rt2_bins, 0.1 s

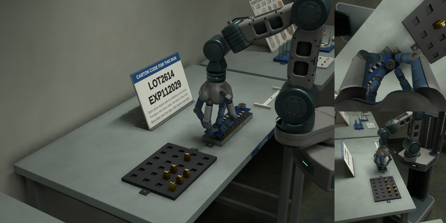R 428 -57 963, 1 0 -100, 81 -59 1, 41, tips 0 -30 157, 30 0 158, 0 30 157, -30 0 157. Base. Camera 706 1186 1604, -9 -90 -42, -99 11 -3

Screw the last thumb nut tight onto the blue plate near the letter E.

0 128 128 128 128 127 169 189 128 128 128 128 128 128 128 128 128 128 128 128 128 128 128
